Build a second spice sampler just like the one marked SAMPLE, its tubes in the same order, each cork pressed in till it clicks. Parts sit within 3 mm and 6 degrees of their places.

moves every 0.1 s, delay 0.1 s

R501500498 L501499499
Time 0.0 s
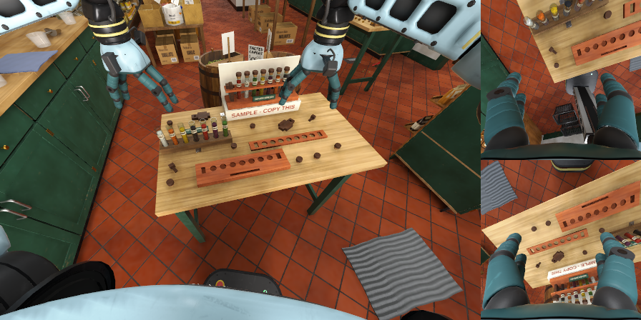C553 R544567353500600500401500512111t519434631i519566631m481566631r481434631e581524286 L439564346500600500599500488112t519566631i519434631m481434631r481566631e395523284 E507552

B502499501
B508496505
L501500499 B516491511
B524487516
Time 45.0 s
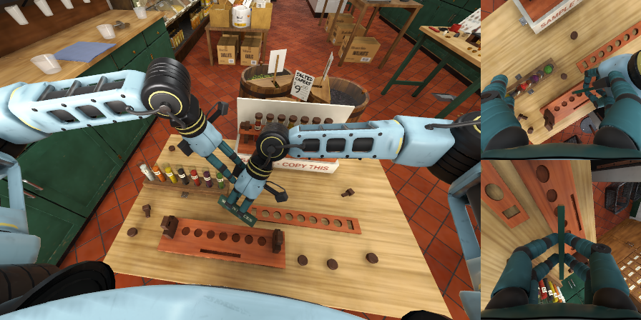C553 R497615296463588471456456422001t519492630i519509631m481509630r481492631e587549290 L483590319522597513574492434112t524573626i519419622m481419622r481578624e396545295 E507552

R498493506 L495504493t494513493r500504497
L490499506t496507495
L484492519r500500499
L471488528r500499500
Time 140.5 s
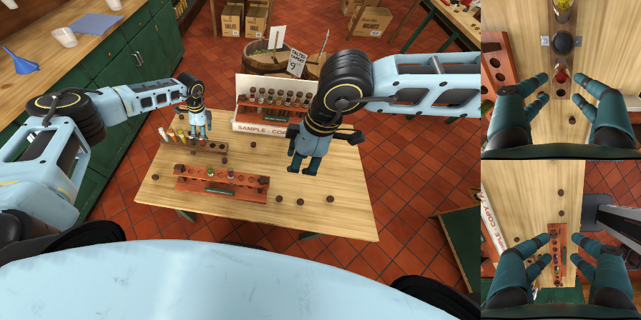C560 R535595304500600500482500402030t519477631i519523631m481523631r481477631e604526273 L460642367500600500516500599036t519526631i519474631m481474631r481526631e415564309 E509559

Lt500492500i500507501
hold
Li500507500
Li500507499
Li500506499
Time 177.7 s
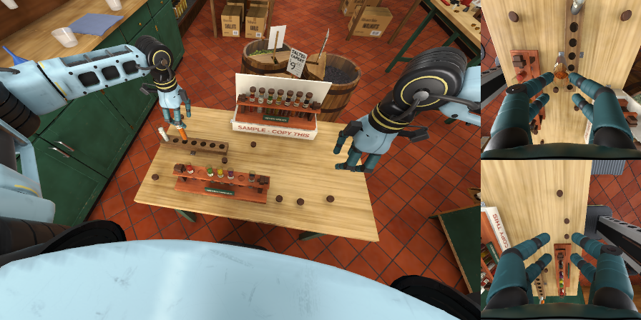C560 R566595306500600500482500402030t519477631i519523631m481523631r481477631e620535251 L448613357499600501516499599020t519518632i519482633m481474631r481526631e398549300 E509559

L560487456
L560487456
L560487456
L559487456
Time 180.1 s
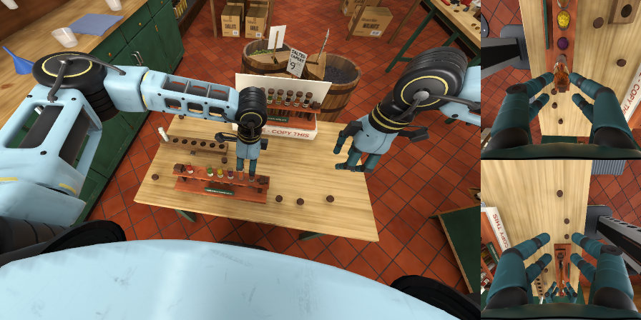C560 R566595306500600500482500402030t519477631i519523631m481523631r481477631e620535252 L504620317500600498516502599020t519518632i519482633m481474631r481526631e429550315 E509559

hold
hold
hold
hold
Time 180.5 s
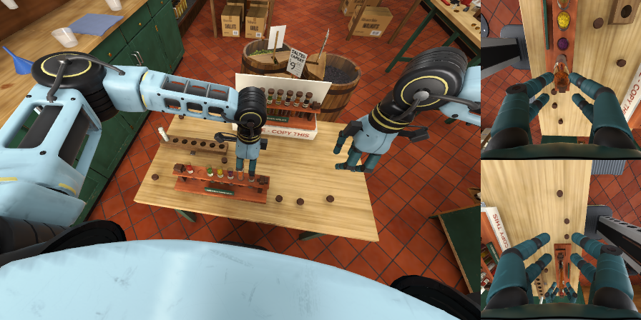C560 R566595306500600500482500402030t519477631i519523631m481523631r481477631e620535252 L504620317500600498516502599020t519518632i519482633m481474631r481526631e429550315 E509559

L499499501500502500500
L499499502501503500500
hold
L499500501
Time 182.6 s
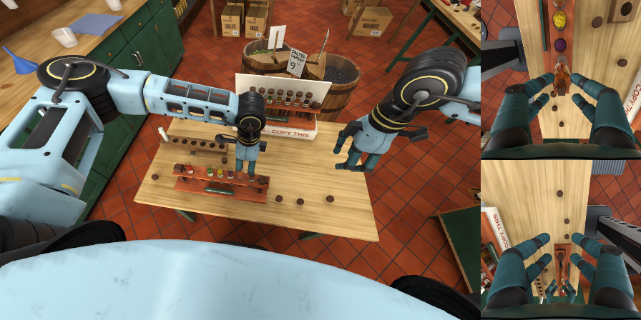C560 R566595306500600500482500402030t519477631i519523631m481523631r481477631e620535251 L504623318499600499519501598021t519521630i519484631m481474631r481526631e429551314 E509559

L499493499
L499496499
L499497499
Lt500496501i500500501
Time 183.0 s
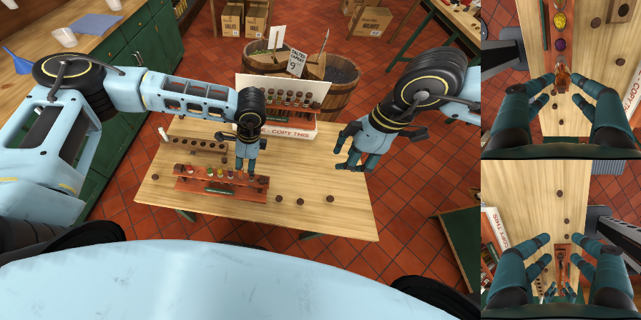C560 R566595306500600500482500402030t519477631i519523631m481523631r481477631e620535252 L504620318499600499519501598020t519520631i519485631m481474631r481526631e429550315 E509559

Lt500494501
Lt500492500i500501501
Lt500492499i500504499
Lt500493497i500508497
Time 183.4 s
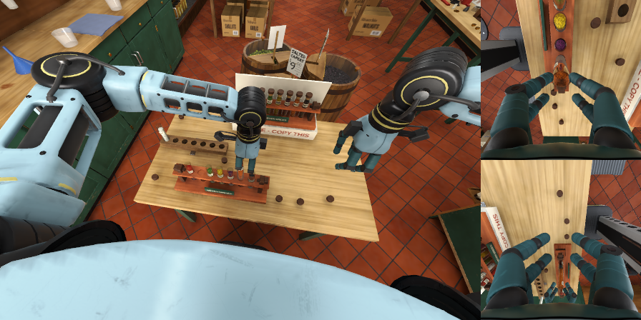C560 R566595306500600500482500402030t519477631i519523631m481523631r481477631e620535251 L504620318499600499519501598021t519518632i519481633m481474631r481526631e429550315 E509559

Lt500495496i500510497
L500500499
L501501498501500501500
L502503497503500501500
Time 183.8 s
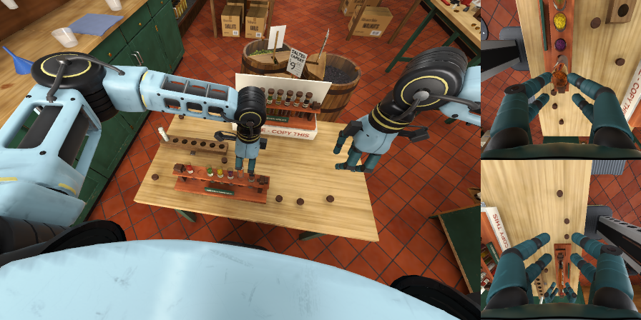C560 R566595306500600500482500402030t519477631i519523631m481523631r481477631e620535252 L504620318499600499519501598020t519516630i519481633m481474631r481526631e429550315 E509559

L502505497
L501506498
L500509499
L499511499
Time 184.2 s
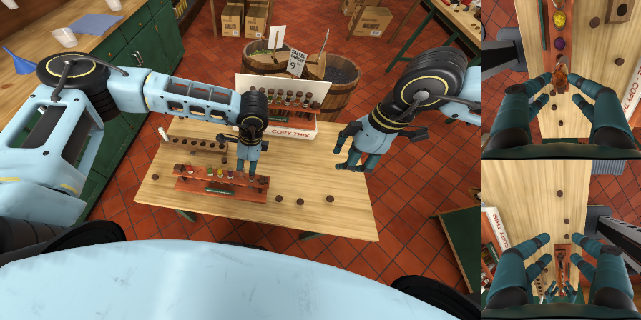C560 R566595306500600500482500402030t519477631i519523631m481523631r481477631e620535252 L505622318499600501519499598020t519516630i519481633m481474631r481526631e430551315 E509559

L498509499
hold
hold
L499502499t500503502i500505498
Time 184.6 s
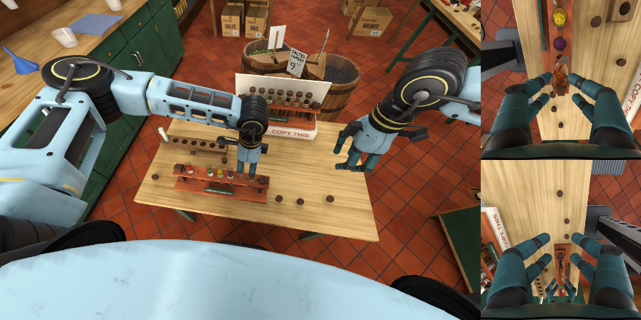C560 R566595306500600500482500402030t519477631i519523631m481523631r481477631e620535252 L505624318498600501519499598019t519516630i519481633m481474631r481526631e431552315 E509559

Lt500505503i500507497
Lt500506504i500509497
L499499500i500510496
L499494499t500500501i500509497
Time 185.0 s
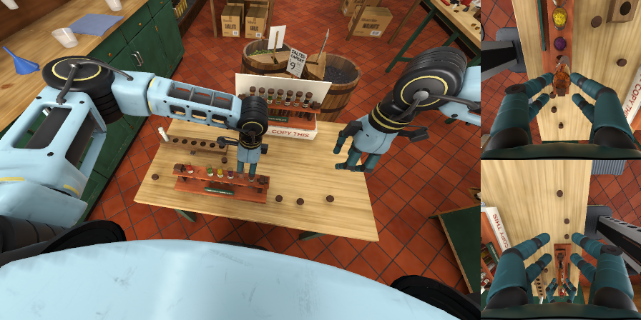C560 R566595306500600500482500402030t519477631i519523631m481523631r481477631e620535252 L505625318498600501519499598021t519521633i519484631m481474631r481526631e431552315 E509559

L499491499t500494497
L499489499
L499490499
L499493499t500491496i500494502
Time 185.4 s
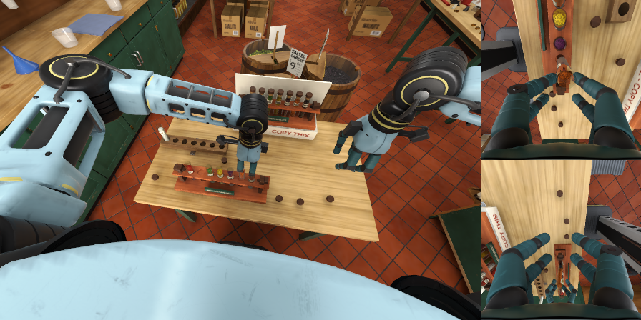C560 R566595306500600500482500402030t519477631i519523631m481523631r481477631e620535252 L505622318499600501519499598019t519523632i519487630m481474631r481526631e430551315 E509559

Lt500488495i500492503
Lt500486494i500492502
L499498499t500488496i500498501
Lt500494500i500506499
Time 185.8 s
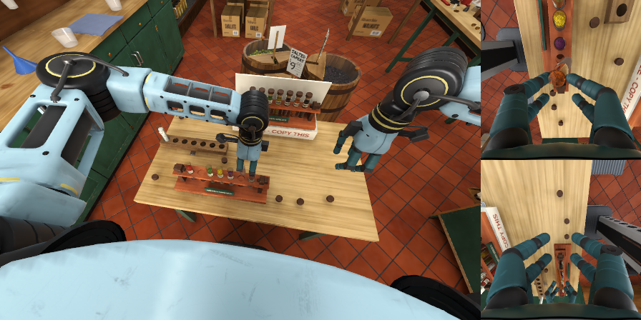C560 R566595306500600500482500402030t519477631i519523631m481523631r481477631e620535251 L505621318499600501519499598020t519514629i519478633m481474631r481526631e430550315 E509559

Lt500502504i500510498
hold
hold
hold
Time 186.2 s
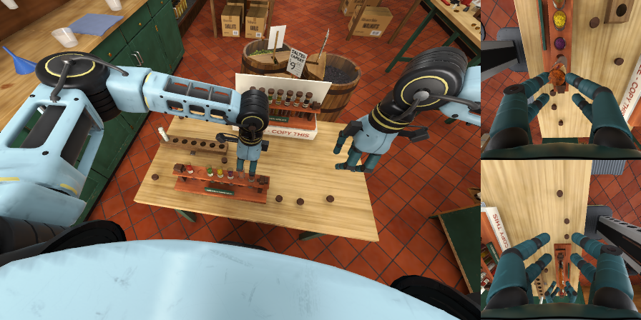C560 R566595306500600500482500402030t519477631i519523631m481523631r481477631e620535252 L505621318499600501519499598019t519515631i519479633m481474631r481526631e430550315 E509559

hold
hold
hold
hold
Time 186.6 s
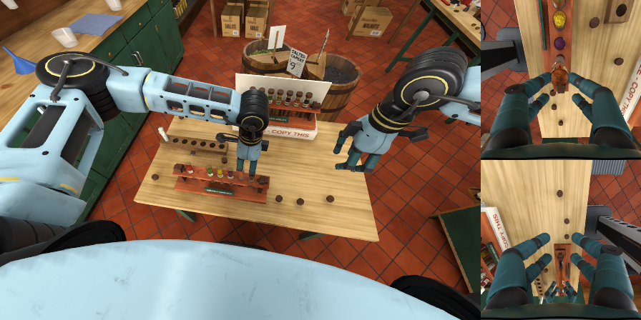C560 R566595306500600500482500402030t519477631i519523631m481523631r481477631e620535252 L505621318499600501519499598019t519516632i519480633m481474631r481526631e430550315 E509559

hold
L498500500
hold
L497501500
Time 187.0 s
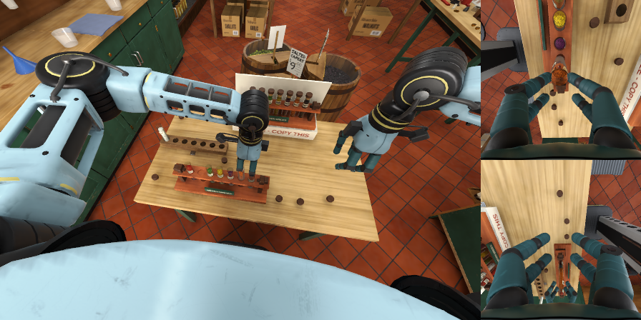C560 R566595306500600500482500402030t519477631i519523631m481523631r481477631e620535252 L505621318499600501519499598019t519516632i519480633m481474631r481526631e430550315 E509559

L497501500
L498503500
L498504500
L499505500
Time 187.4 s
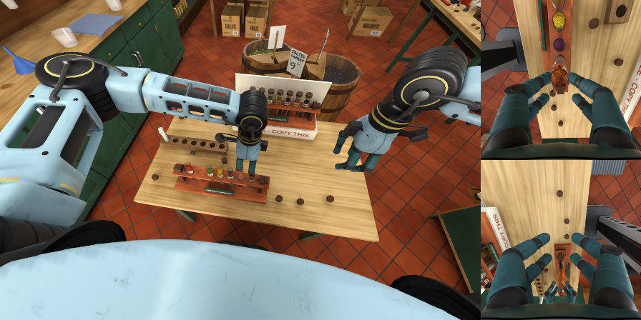C560 R566595306500600500482500402030t519477631i519523631m481523631r481477631e620535252 L504621318499600501519499598019t519516632i519480633m481474631r481526631e430550315 E509559

L499505499
L499505499
L499505499
L499504499
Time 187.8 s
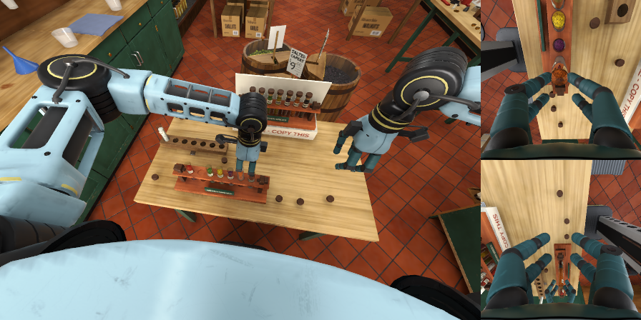C560 R566595306500600500482500402030t519477631i519523631m481523631r481477631e620535251 L504623318499600501519499598019t519516632i519480633m481474631r481526631e430551315 E509559

L499504499
hold
hold
hold
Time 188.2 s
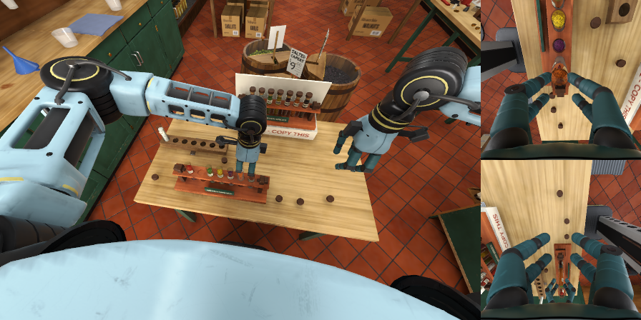C560 R566595306500600500482500402030t519477631i519523631m481523631r481477631e620535252 L504625318498600501519499598019t519516632i519480633m481474631r481526631e430552315 E509559

hold
L500504499
L500510499
L500516498
L501520498
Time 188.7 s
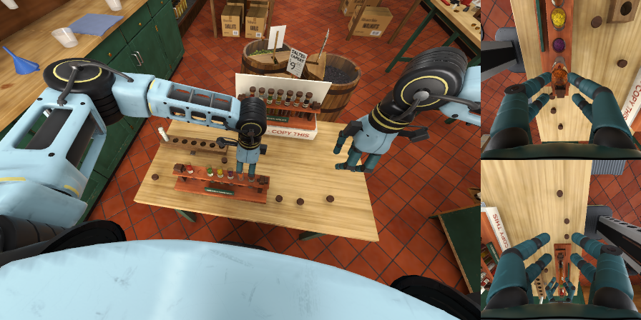C560 R566595306500600500482500402030t519477631i519523631m481523631r481477631e620535252 L504626318499600501519499598019t519516632i519480633m481474631r481526631e431553315 E509559

L501522498
L502523498
L501521499
L501519499
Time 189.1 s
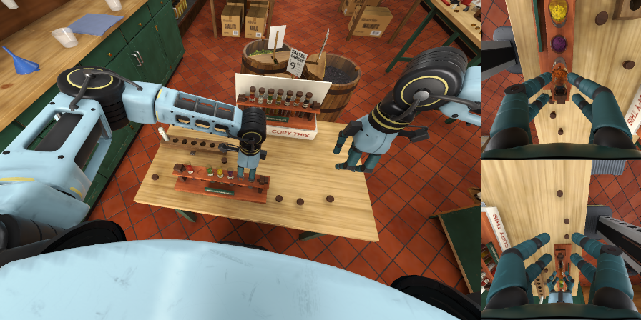C560 R566595306500600500482500402030t519477631i519523631m481523631r481477631e620535252 L505634318498600501519499598019t519516632i519480633m481474631r481526631e432556315 E509559

L500515499
L500513499
L499511499
L499509499
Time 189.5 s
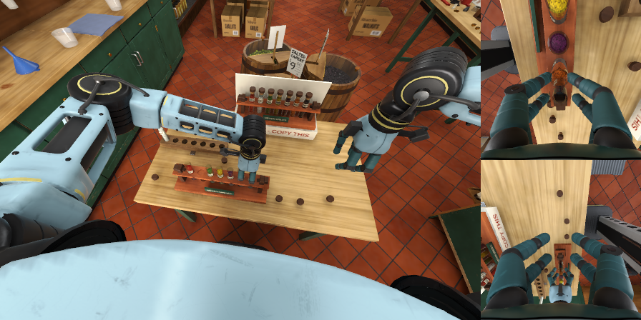C560 R566595306500600500482500402030t519477631i519523631m481523631r481477631e620535251 L505639318498600501519499598019t519516632i519480633m481474631r481526631e434559315 E509559

L499506499
hold
hold
hold
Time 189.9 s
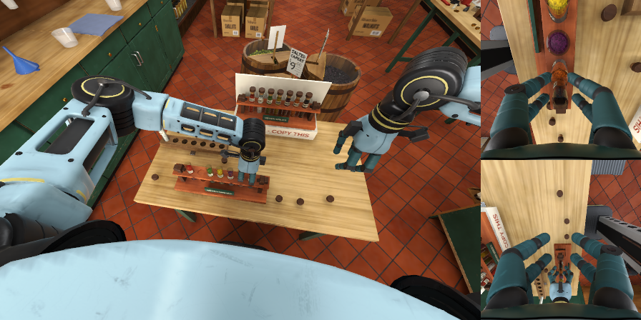C560 R566595306500600500482500402030t519477631i519523631m481523631r481477631e620535252 L505641318499600501519499598019t519516632i519480633m481474631r481526631e434560314 E509559

L499500499t500502499i500504499
Lt500501500i500501500
Li500499500m500499500r500501500
L499498499t500502500i500496500m500496500r500504500
L499486499t500504500i500494500m500494500r500506500e499491501
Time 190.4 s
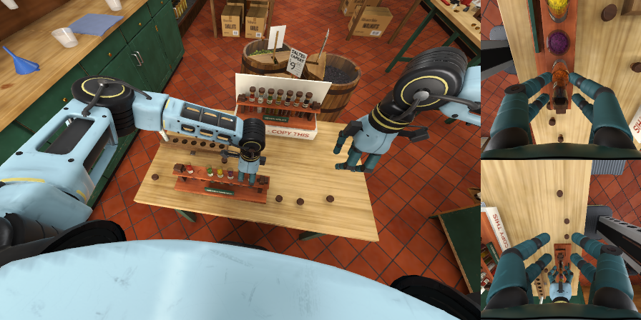C560 R566595306500600500482500402030t519477631i519523631m481523631r481477631e620535252 L505641318498600501519499598021t519518632i519480633m481473631r481526631e434560314 E509559

L496473501t500511499i500491499e494485501
L484465509t500508499i500495499m500499500r500501500e483478500
L469465518t500505499m500504500r500496500
L454474527i500501499m500505500r500495500
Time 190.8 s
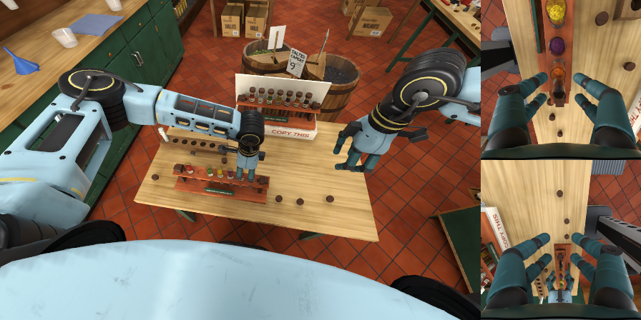C560 R566595306500600500482500402030t519477631i519523631m481523631r481477631e620535252 L503633319499600502519499598038t519526631i519473632m481469631r481531631e432557315 E509559

L445484533499499500500
L440492536t500499500
L438496537
L437497537
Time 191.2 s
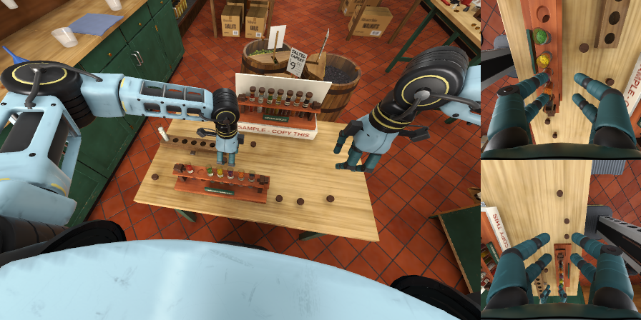C560 R566595306500600500482500402030t519477631i519523631m481523631r481477631e620535251 L487628330499600501518500598036t519526631i519474631m481473631r481527631e418552311 E509559

L437498537
L438498537
L438498537500499500500
L438498537e478497485
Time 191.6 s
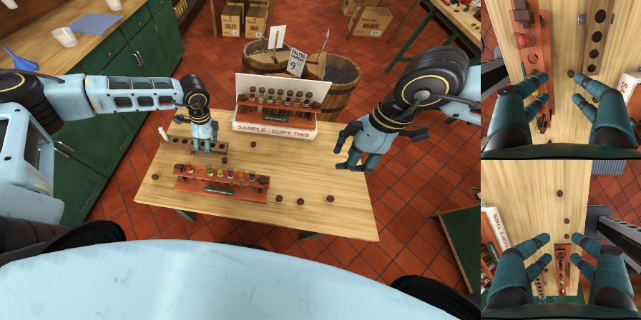C560 R566595306500600500482500402030t519477631i519523631m481523631r481477631e620535251 L467627342499600500518500598036t519526631i519474631m481473631r481526631e405551305 E509559

L438498537
L438497537
L438497537
L438497537
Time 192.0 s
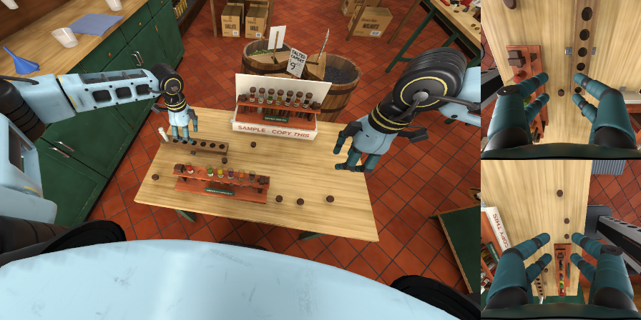C560 R566595306500600500482500402030t519477631i519523631m481523631r481477631e620535251 L448627354500600499517501599036t519526631i519474631m481473631r481526631e398551300 E509559

L439498537
L439500537501499500500
L441502536
L449508530
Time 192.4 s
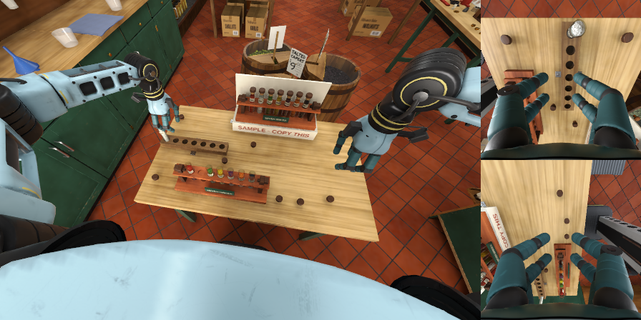C560 R566595306500600500482500402030t519477631i519523631m481523631r481477631e620535251 L428627367500600499517501599036t519526631i519474631m481473631r481526631e397552299 E509559

L460514523
L476516514
L488515507
L497510502
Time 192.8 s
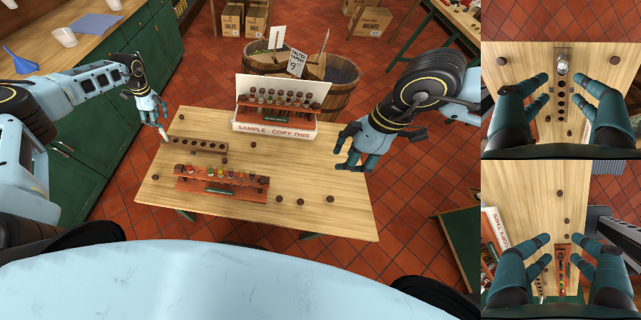C560 R566595306500600500482500402030t519477631i519523631m481523631r481477631e620535251 L416631374501600499516501599036t519526631i519474631m481473631r481526631e400555301 E509559

hold
hold
L501500499500500500500
hold
hold
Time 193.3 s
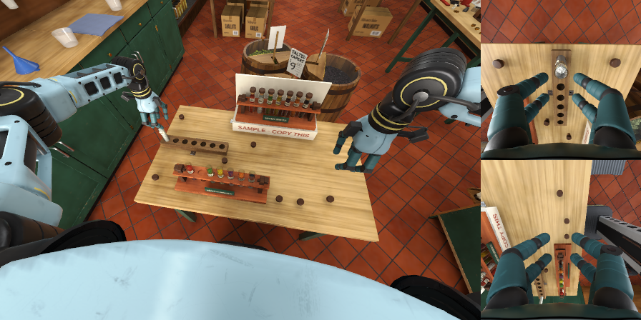C560 R566595306500600500482500402030t519477631i519523631m481523631r481477631e620535251 L415633375500600500516500599036t519526631i519474631m481473631r481526631e401557302 E509559

hold
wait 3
L501499498
hold
hold
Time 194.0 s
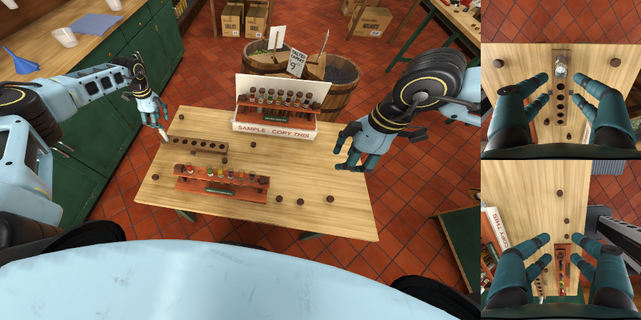C560 R566595306500600500482500402030t519477631i519523631m481523631r481477631e620535251 L415633375500600500516500599036t519526631i519474631m481473631r481526631e401557302 E509559

hold
L501505498
L501512498
L502518498
L502521499
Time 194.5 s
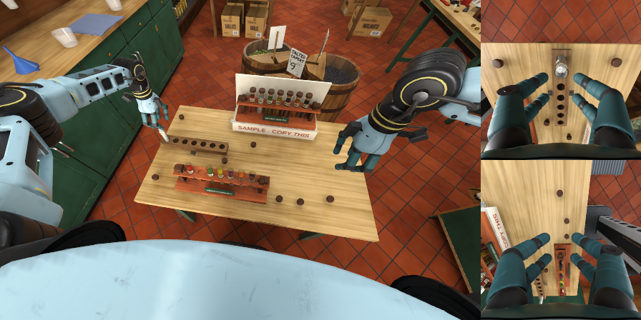C560 R566595306500600500482500402030t519477631i519523631m481523631r481477631e620535251 L415635374500600500516500599036t519526631i519474631m481473631r481526631e401557302 E509559

L501519499
L500515499
L500509498
hold
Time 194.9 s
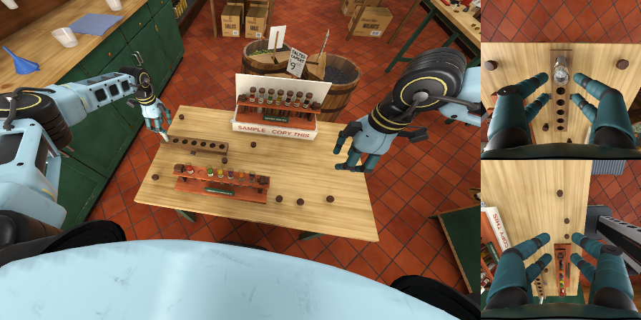C560 R566595306500600500482500402030t519477631i519523631m481523631r481477631e620535251 L416641374500600499516501599036t519526631i519474631m481473631r481526631e403560303 E509559

hold
hold
hold
Lt500492500i500507500
hold
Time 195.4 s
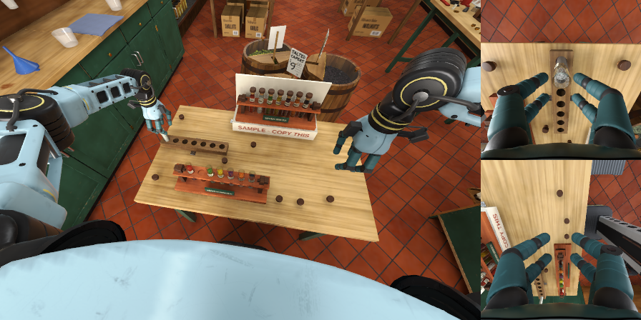C560 R566595306500600500482500402030t519477631i519523631m481523631r481477631e620535251 L416642374500600500516500599036t519526631i519474631m481473631r481526631e403561303 E509559

Li500507500
Lt500498500i500507500
Lt500499500i500507500
Lt500498500i500508499
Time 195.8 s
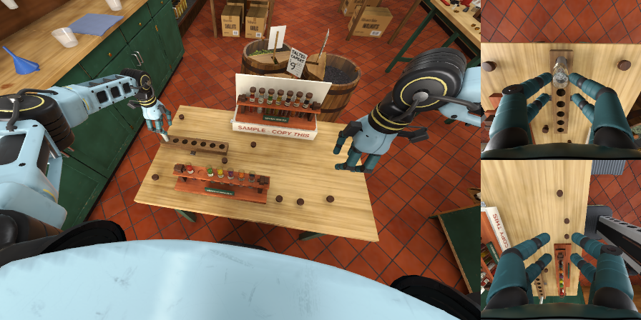C560 R566595306500600500482500402030t519477631i519523631m481523631r481477631e620535251 L416642374500600500516500599023t519519631i519480632m481473631r481526631e403561303 E509559

Lt500497499i500509498
Lt500495499i500511497
Lt500494498i500512496
Lt500492497i500511496
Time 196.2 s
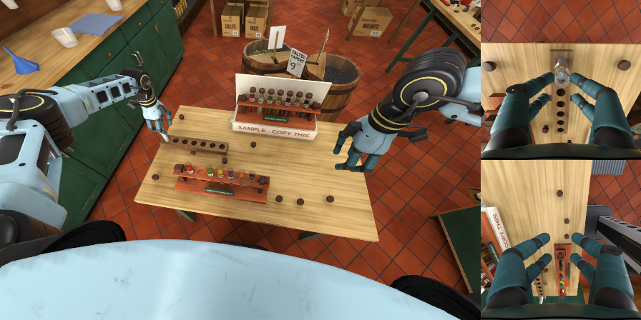C560 R566595306500600500482500402030t519477631i519523631m481523631r481477631e620535251 L416642374500600500516500599020t519520632i519484632m481473631r481526631e403561303 E509559

hold
hold
L500486499
L500471499
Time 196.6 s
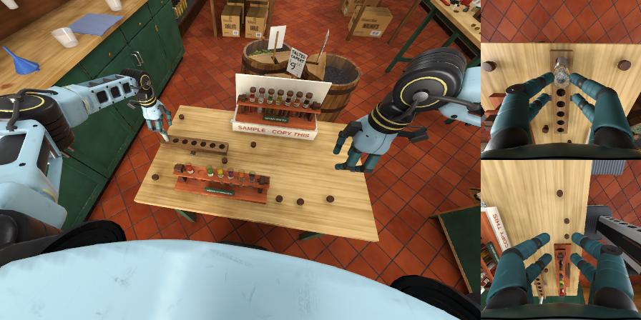C560 R566595306500600500482500402030t519477631i519523631m481523631r481477631e620535251 L416642374500600500516500599020t519519631i519483632m481473631r481526631e403561303 E509559

L500452499
L503440497e488472493
L511439488
L521446477
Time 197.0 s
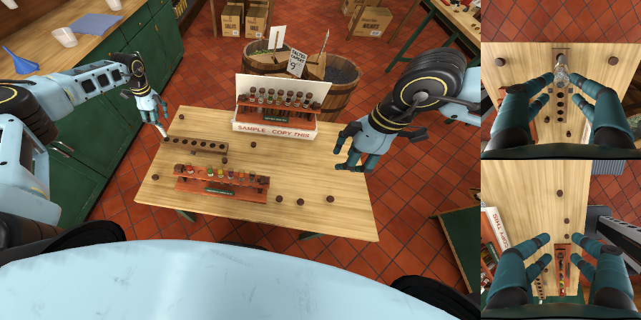C560 R566595306500600500482500402030t519477631i519523631m481523631r481477631e620535251 L417625374500600500516500599020t519519631i519483632m481473631r481526631e399553301 E509559

L533459464
L542470456498500500500
L547477450
L549481449
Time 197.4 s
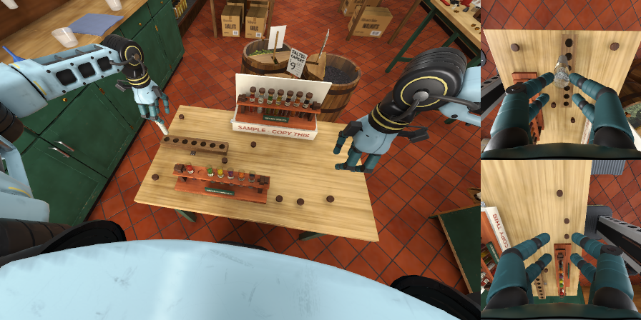C560 R566595306500600500482500402030t519477631i519523631m481523631r481477631e620535252 L426615364500600500516500599020t519519631i519483632m481473631r481526631e393548296 E509559

L550482448498500500500
L550482448498500500500
L550483447
L550483447497500500500e503492503
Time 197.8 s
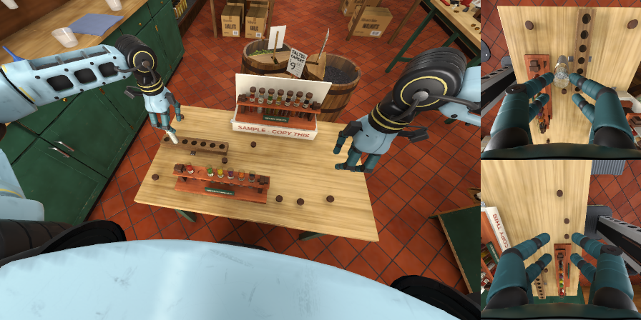C560 R566595306500600500482500402030t519477631i519523631m481523631r481477631e620535252 L442609348499600500516500599020t519519631i519483632m481473631r481526631e390547293 E509559

L550484447e507491507
L549488448e510491510
L544505453
L537522460498500499500
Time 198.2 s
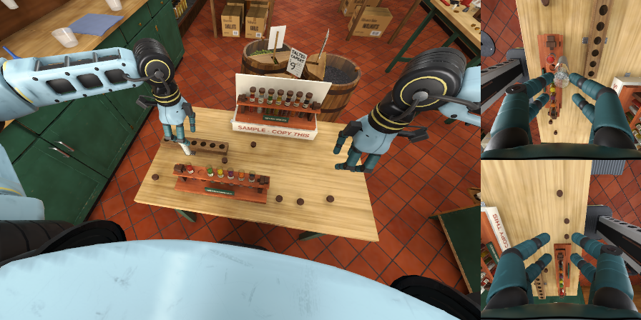C560 R566595306500600500482500402030t519477631i519523631m481523631r481477631e620535252 L457605332499600499516502599020t519519631i519483632m481473631r481526631e391544294 E509559

L524536473
L513540485498500499500
L505533493
L501523497
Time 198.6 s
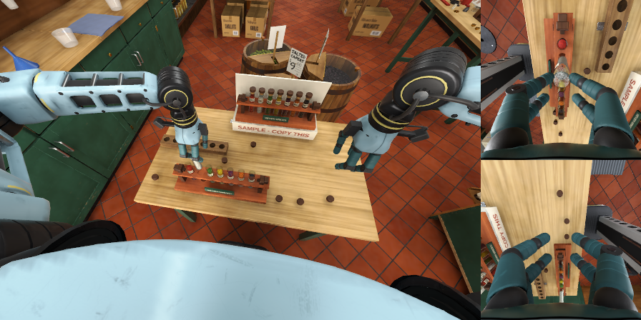C560 R566595306500600500482500402030t519477631i519523631m481523631r481477631e620535252 L465615324499600497516503599020t519519631i519483632m481473631r481526631e395546298 E509559

L500513498
hold
hold
hold
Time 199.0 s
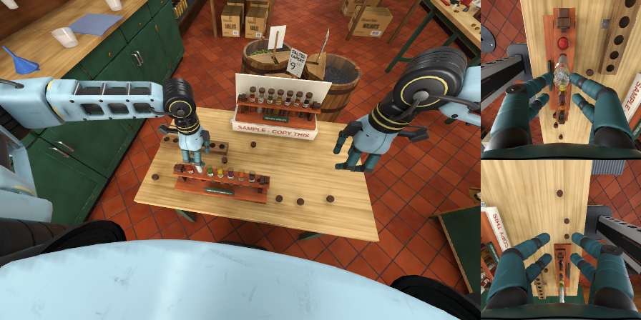C560 R566595306500600500482500402030t519477631i519523631m481523631r481477631e620535252 L465620324499600496516504599020t519519631i519483632m481473631r481526631e396549299 E509559

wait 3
L499500499
hold
hold
L499501500500501500500
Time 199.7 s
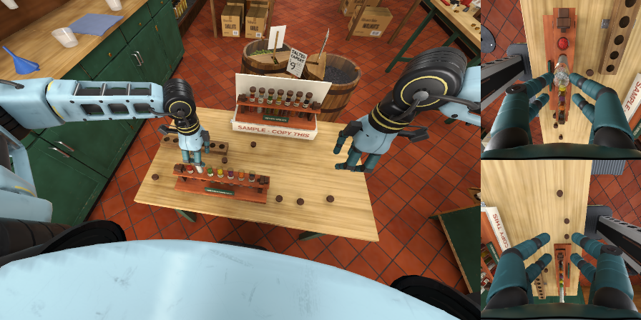C560 R566595306500600500482500402030t519477631i519523631m481523631r481477631e620535252 L465620324500600496516504599020t519519631i519483632m481473631r481526631e396549298 E509559

L498502500500502500500
L498504500
L499506499
L499509499
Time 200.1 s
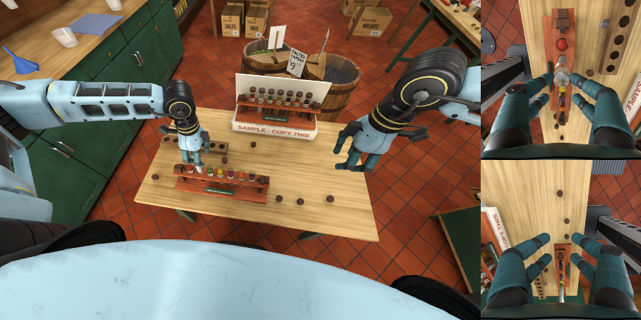C560 R566595306500600500482500402030t519477631i519523631m481523631r481477631e620535252 L465621324499600496518504598020t519519631i519483632m481473631r481526631e396549298 E509559

L500511498
L500509499
hold
hold
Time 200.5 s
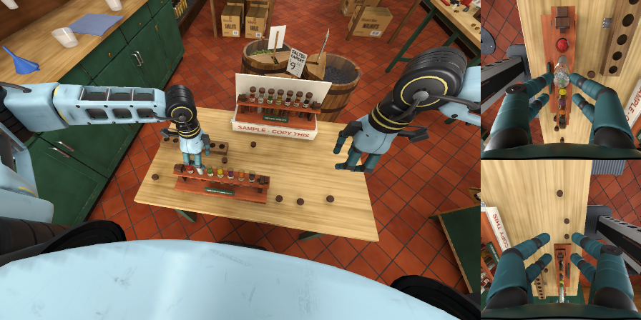C560 R566595306500600500482500402030t519477631i519523631m481523631r481477631e620535252 L465624324499600496518504598020t519519631i519483632m481473631r481526631e396550299 E509559

hold
hold
L499509499
L499520499
L500530498e506508505
